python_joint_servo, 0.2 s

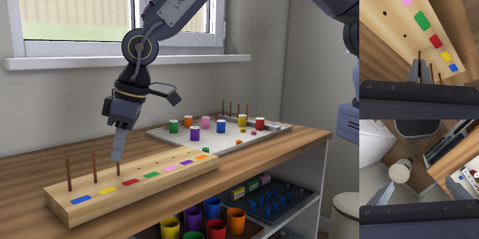R joints -45 27 -9 101 -13 64 43, 377 -10 292, 0 0 -100, 0 100 0, 110. L joints 95 35 5 82 -3 28 -3, 54 751 80, 2 26 -97, -100 7 0, 4. Torso joints 541. Base. Camera -527 665 289, 97 -8 -23, -8 -100 0
right.servo_j([-0.777, 0.478, -0.163, 1.771, -0.230, 1.119, 0.748])
right.gripper.move(0.110)
left.servo_j([1.654, 0.618, 0.096, 1.424, -0.052, 0.492, -0.055])
left.gripper.move(0.004)
torso.move(0.541)
base.move(0.000, 0.000, 0.000)

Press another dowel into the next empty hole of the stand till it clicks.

right.servo_j([-0.778, 0.478, -0.163, 1.769, -0.230, 1.121, 0.749])
left.servo_j([1.652, 0.637, 0.093, 1.418, -0.053, 0.480, -0.055])
left.gripper.move(0.000)
